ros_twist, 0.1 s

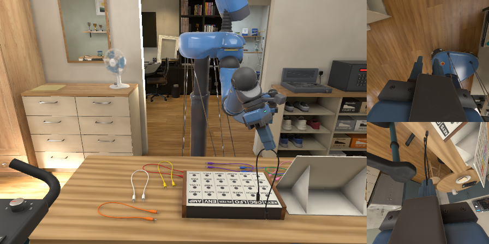R 274 -860 1142, 44 -17 -88, 36 93 0, 2. L 389 277 833, 7 13 -99, -11 -98 -14, 28. Base. Camera 189 -1581 1469, -24 90 -35, 96 26 1

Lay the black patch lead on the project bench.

right_twist: {linear: {x: 0.002, y: -0.002, z: 0.093}, angular: {x: 0.00, y: 0.00, z: 0.00}}
right_gripper: {position: 0.000}
left_twist: {linear: {x: -0.001, y: -0.001, z: 0.089}, angular: {x: 0.00, y: 0.00, z: 0.00}}
left_gripper: {position: 0.028}
cmd_vel: {linear: {x: 0.000, y: 0.000}, angular: {z: 0.00}}
